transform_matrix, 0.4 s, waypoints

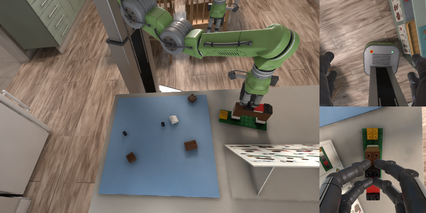R 601 -296 1001, 0 0 -100, -15 99 0, 4, tips 19 -10 147, 18 10 147, -18 6 146, -18 -7 146. L 372 117 986, 0 0 -100, 0 -100 0, 126, tips 18 74 147, 18 -74 147, -18 -74 147, -18 74 147. Base. Camera 526 -744 1565, -33 46 -83, 90 42 -13
right matrix: -0.988 -0.154 0.002 0.601 -0.154 0.988 -0.004 -0.296 -0.001 -0.004 -1.000 1.001; gripper: 0.004; thumb: 0.019 -0.010 0.147; index: 0.018 0.010 0.147; middle: -0.018 0.006 0.146; ring: -0.018 -0.007 0.146
left matrix: 1.000 0.000 -0.004 0.372 0.000 -1.000 0.001 0.117 -0.004 -0.001 -1.000 0.986; gripper: 0.126; thumb: 0.018 0.074 0.147; index: 0.018 -0.074 0.147; middle: -0.018 -0.074 0.147; ring: -0.018 0.074 0.147
base: 0.000 0.000 0.000

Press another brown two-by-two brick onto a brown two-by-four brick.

right matrix: -0.988 -0.153 0.000 0.600 -0.153 0.988 -0.004 -0.296 0.001 -0.004 -1.000 1.007; thumb: 0.019 -0.010 0.146; index: 0.018 0.011 0.147; middle: -0.018 0.009 0.146; ring: -0.018 -0.010 0.146
left matrix: 1.000 0.000 -0.001 0.370 0.000 -1.000 0.000 0.118 -0.001 0.000 -1.000 0.987
